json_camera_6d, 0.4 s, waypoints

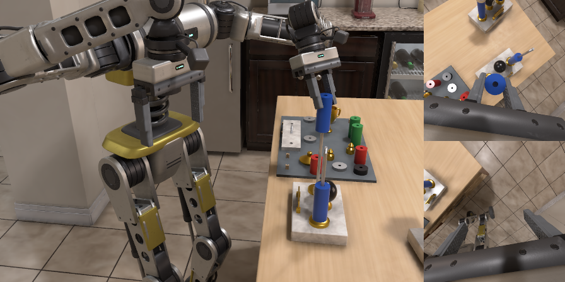R -65 -25 741, 3 90 44, -65 35 -68, 110. L 269 -93 1045, 26 97 5, -86 25 -44, 33. Camera 668, -3 -90 -44
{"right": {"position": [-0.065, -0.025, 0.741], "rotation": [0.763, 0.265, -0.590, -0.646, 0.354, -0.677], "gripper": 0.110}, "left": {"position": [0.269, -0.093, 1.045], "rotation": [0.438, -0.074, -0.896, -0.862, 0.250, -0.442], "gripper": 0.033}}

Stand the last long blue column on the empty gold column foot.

{"right": {"position": [-0.064, -0.026, 0.741], "rotation": [0.763, 0.265, -0.589, -0.645, 0.354, -0.677], "gripper": 0.110}, "left": {"position": [0.272, -0.001, 1.090], "rotation": [0.437, -0.076, -0.896, -0.862, 0.249, -0.442], "gripper": 0.023}}
